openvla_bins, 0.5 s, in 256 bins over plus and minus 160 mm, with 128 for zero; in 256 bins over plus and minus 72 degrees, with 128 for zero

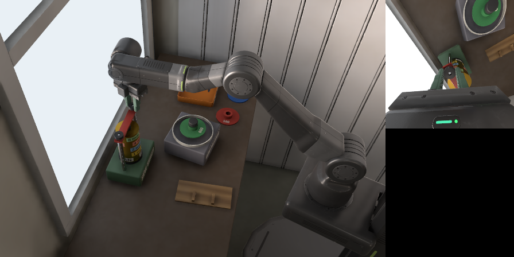R -207 -80 1385, -3 66 75, 80 47 -38, 28. Camera 1250, 3 -66 -75

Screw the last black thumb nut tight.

127 128 128 125 184 191 88
